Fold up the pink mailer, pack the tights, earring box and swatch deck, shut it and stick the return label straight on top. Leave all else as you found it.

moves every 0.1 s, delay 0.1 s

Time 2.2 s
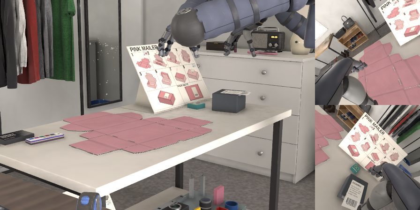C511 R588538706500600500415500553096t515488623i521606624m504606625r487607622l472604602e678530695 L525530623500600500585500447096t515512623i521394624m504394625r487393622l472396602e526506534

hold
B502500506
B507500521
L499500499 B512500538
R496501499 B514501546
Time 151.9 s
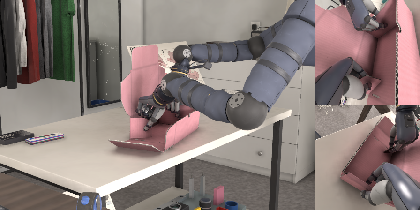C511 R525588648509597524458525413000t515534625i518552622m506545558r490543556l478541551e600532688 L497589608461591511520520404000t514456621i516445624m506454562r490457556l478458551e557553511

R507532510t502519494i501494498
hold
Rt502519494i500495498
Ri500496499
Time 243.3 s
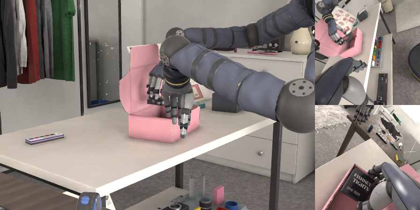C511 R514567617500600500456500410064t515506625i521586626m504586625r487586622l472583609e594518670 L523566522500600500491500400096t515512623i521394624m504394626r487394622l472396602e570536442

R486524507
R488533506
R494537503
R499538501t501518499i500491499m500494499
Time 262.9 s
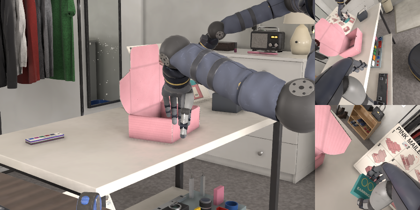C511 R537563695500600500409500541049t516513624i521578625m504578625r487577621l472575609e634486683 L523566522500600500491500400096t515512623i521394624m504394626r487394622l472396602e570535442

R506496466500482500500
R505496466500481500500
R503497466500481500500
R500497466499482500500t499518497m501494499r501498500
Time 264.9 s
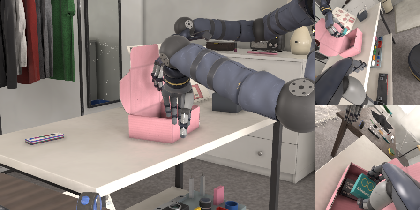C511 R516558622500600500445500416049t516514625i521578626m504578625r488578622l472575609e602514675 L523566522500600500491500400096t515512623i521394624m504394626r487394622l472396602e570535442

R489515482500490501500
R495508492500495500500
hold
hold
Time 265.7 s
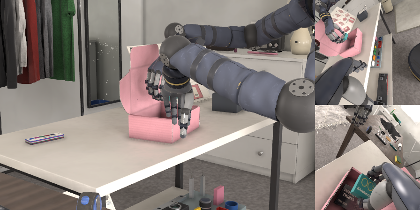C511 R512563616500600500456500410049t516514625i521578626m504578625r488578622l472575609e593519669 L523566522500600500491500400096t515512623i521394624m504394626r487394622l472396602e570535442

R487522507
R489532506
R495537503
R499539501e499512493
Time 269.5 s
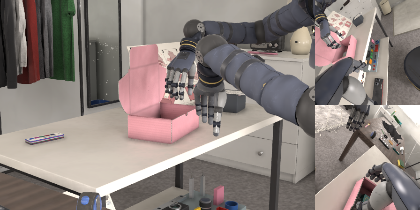C511 R530560607500600500456500410067t515506625i521588626m504588625r488588622l472590609e602516674 L543566525500600500491500400096t515512623i521394624m504394626r487394622l472396602e577537437

hold
hold
hold
hold
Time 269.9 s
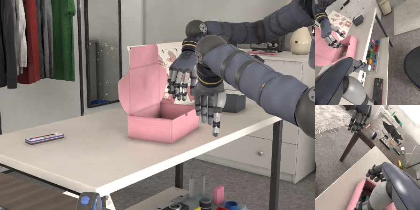C511 R530561606500600500456500410067t515506625i521588626m504588625r488588622l472590609e602515675 L543566525500600500491500400096t515512623i521394624m504394626r487394622l472396602e577537437

R500500500 B501500498
B503500490
B505500479
B508500467
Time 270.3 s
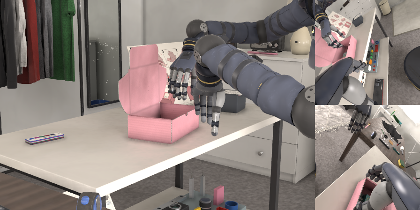C511 R530560608500600500454500411067t515506625i521588626m504588625r488588622l472590609e603516675 L542566527500600500489500401096t515512623i521394624m504394626r487394622l472396602e576537437

R500500502 B511500457
L500500502 B513499448
R500501501 B515499441
R501501501 B517499434
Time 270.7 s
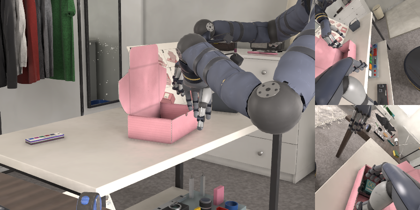C511 R536560624500600500442500418067t515506625i521588626m504588625r488588622l472590609e615515679 L535566542500600500475500403096t515512623i521394624m504394626r487394622l472396602e559537447

B518499429
B519499424
B520498422
B520498420
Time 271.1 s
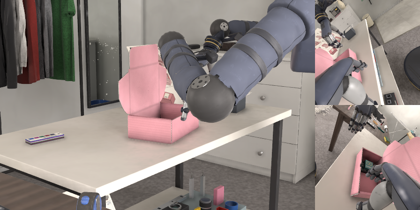C511 R548561646500600500426500433067t515506625i521588626m504588625r488588622l472590609e637515683 L530566567500600500455500411096t515512623i521394624m504394626r487394622l472396602e533537468

L500500501 B520498422
B520498425
B519499429
L500500499 B517499434
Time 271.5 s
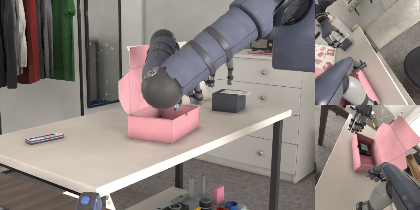C511 R566561667500600500412500452067t515506625i521588626m504588625r488588622l472590609e662515682 L530566594500600500435500424096t515512623i521394624m504394626r487394622l472396602e509537498

B515499440
B513499447
B511499457
B508499467
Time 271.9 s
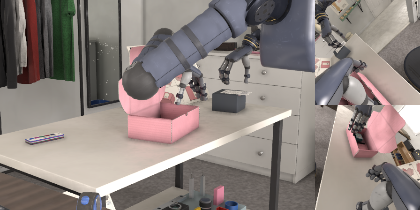C511 R581561679500600500406500466067t515506625i521588626m504588625r488588622l472590609e680515677 L534566612500600500424500435096t515512623i521394624m504394626r487394622l472396602e497537524

R499499499 L499500499 B506499478
B503500489
R499499499 L499500498
hold
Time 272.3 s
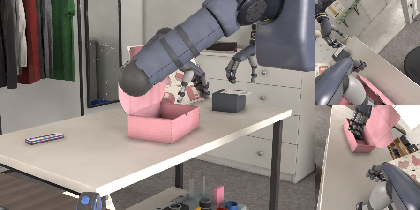C511 R588561683500600500404500473067t515506625i521588626m504588625r488588622l472590609e687515674 L536566620500600500420500441096t515512623i521394624m504394626r487394622l472396602e493537535

hold
R500500500
hold
hold
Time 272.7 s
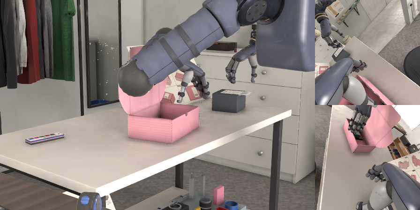C511 R588561683500600500404500473067t515506625i521588626m504588625r488588622l472590609e687515674 L536566619500600500420500440096t515512623i521394624m504394626r487394622l472396602e493537534

hold
L495478499500498500500t500498501i500501501m500501500r500501500l500501501
L489455499500496500500
L487446498500495500500r500501500
L487448498500495500500
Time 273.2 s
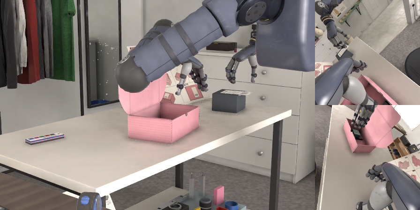C511 R588560683500600500404500473067t515506625i521588626m504588625r488588622l472590609e687515674 L534559619500600500421500439096t515511623i521395625m504395626r488394622l472397603e490534536

L486448498500494500500
L483449498499493500500t500496500i500503500m500503499r500504500l500501501
L476453497499491500500t500493500i500509500m500511499r500511500l500507504
L469458496500488500500t500490501i500509500m500511500r500512500l500508504
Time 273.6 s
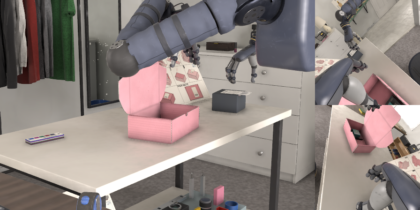C511 R588561683500600500404500473067t515506625i521588626m504588625r488588622l472590609e687516674 L527534618500600500427500431096t515509624i521399626m504396626r488396622l472397603e485524539

L462465495500485500500t500489500i500507499m500512500r500511500l500510504
L457473494500482500500t500494500i500501499m500505500r500505500l500505502
L455482493500481500500t500496500i500503500m500505500r500504500
L454489494500482500500t500496500m500502500l500499500
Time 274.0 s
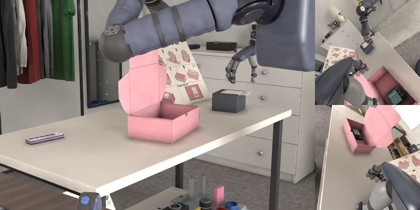C511 R588561683500600500404500473067t515506625i521588626m504588625r488588622l472590609e687516674 L511518616500600500444500417072t515496624i521409626m504409625r488409622l473410609e481515535

L453495494499482500500t501486500i500508500m500504500r500501500
L453498494499481500500t500496500i500501500m500501500
L454499494500481501500t500503500
L454500494500482501500i500498500m500499500
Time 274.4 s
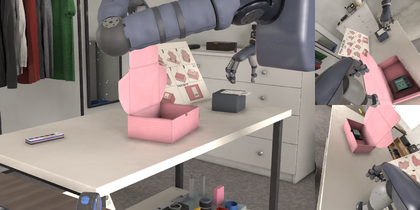C511 R588561683500600500404500473067t515506625i521588626m504588625r488588622l472590609e687516674 L494515614501600500466500406060t515489624i521414626m504412625r488411622l472410609e481511526

L454500494500482501500
L454500494500481501500
L454500494500481500500
L454500494500482500500
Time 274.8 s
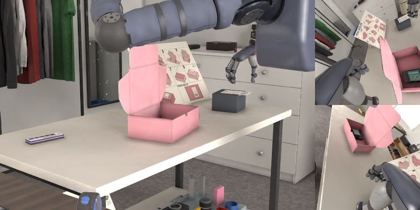C511 R588560683500600500404500473067t515506625i521588626m504588625r488588622l472590609e687515674 L471515611500600500497500400067t515494624i521412626m504412625r488411622l472410609e481508521

L454501494500481501500
L454502494500481501500
L454505494500482501500
L454511495500482501500t500498500i500502500m500502500r500502500l500502500
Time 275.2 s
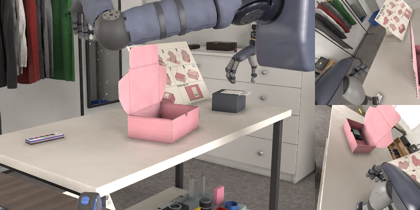C511 R588561683500600500404500473067t515506625i521588626m504588625r488588622l472590609e687515674 L453515608501600500522500402067t515494624i521412626m504412625r488411622l472410609e481507521

L455518495500481501500t500493500
L457526495500482501500t500499500l500501500
L462535496500485501500t500492500i500503500m500502500
L469543497500488501500t500502500i501500500m499500500
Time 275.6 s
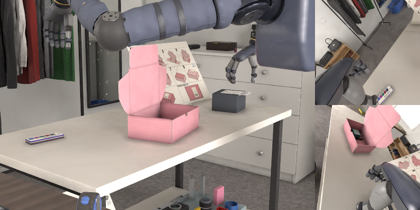C511 R588560683500600500404500473067t515506625i521588626m504588625r488588622l472590609e687515674 L431523605501600500551500414062t515490625i521414626m504414625r488413622l473412609e481508523

L477549497500491501500m500499500
L483552498500493501500i500499500m500499500
L487553499500494500500
L488553499500495500500t500501500
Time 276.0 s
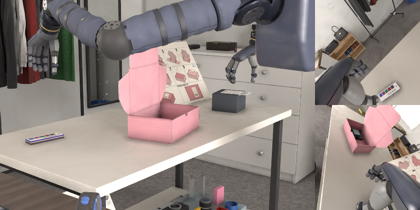C511 R588561683500600500404500473067t515506625i521588626m504588625r488588622l472590609e687515674 L420540604500600500562500422062t515491625i521414626m504414625r488413622l472411609e482514524

L490554499500496501500
L493554499500497501500e506516504
L497554500e506515506
L499549500500499500500
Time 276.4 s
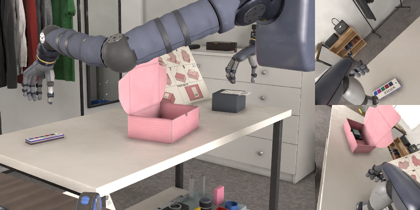C511 R588561683500600500404500473067t515506625i521588626m504588625r488588622l472590609e687516674 L415566603500600500568500427064t515492625i521414626m504413625r488413622l473411609e485521526

L500531500
L500511500
L500500500500500501500
hold
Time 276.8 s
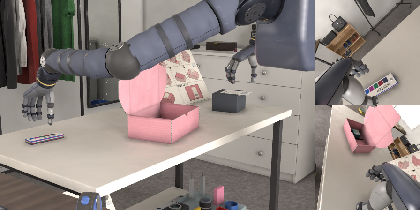C511 R588561683500600500404500473067t515506625i521588626m504588625r488588622l472590609e687515674 L415580603501600500568500427064t515492625i521414626m504413625r488413622l473411609e486526529

L501501500
L501511498500499500500
L501521497i500499500r500502500l500501500
L501524497500499500500t500495500i500502500m500501500
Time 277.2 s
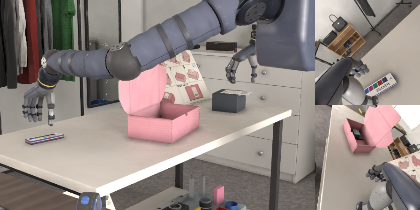C511 R588561683500600500404500473067t515506625i521588626m504588625r488588622l472590609e687515674 L415582603500600500569500427064t515492625i521414626m504413625r488413622l473411609e487526529

L501522498500499500500t500497500m500503500r500503500l500503500
L500519499i500501500m500501500r500503500l500503500
L500517499t501492500i500505500m500504500
L500510500t500498500i500501500m500501500
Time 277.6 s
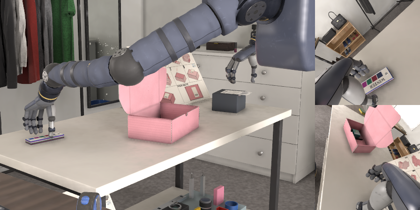C511 R588560683500600500404500473067t515506625i521588626m504588625r488588622l472590609e687515674 L415592602500600500570500428059t515489625i521415626m504415625r488416622l473415609e488530531

L500503500t500492499i500504500m500503500
Lt500504500i500499500m500501500
Lt500498500i500504500m500504500r500504500l500505500
Lt500497500i500505500m500505500r500505500
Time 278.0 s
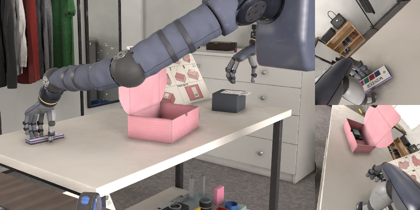C511 R588560683500600500404500473067t515506625i521588626m504588625r488588622l472590609e687515674 L415594602500600500570500428050t515484624i521419626m504418625r488417622l473415609e489531532

Lt500496500m500505500r500505500l500505500
Lt500496500i500505500m500505500r500505500l500505500
Lt500497500i500506500m500505500r500505500l500505500
Lt500496500i500506500m500505500r500505500l500505500
